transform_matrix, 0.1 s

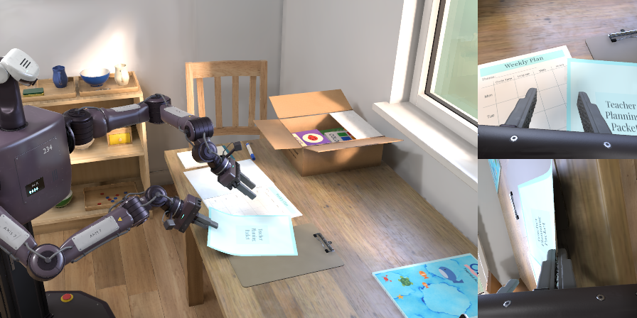R 572 253 37, 74 43 -51, -44 -26 -86, 2. L 614 429 88, 63 36 -68, 49 -87 -1, 53. Camera 1340 -984 1056, -42 77 -47, 88 48 0
right matrix: 0.502 -0.442 0.743 0.572 -0.865 -0.257 0.431 0.253 0.001 -0.859 -0.512 0.037; gripper: 0.002
left matrix: 0.599 0.489 0.634 0.614 0.331 -0.872 0.360 0.429 0.729 -0.005 -0.684 0.088; gripper: 0.053

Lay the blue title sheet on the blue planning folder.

right matrix: 0.536 -0.433 0.725 0.567 -0.844 -0.276 0.460 0.265 0.001 -0.858 -0.513 0.037; gripper: 0.001
left matrix: 0.588 0.500 0.636 0.608 0.334 -0.866 0.372 0.442 0.737 -0.006 -0.676 0.087; gripper: 0.046
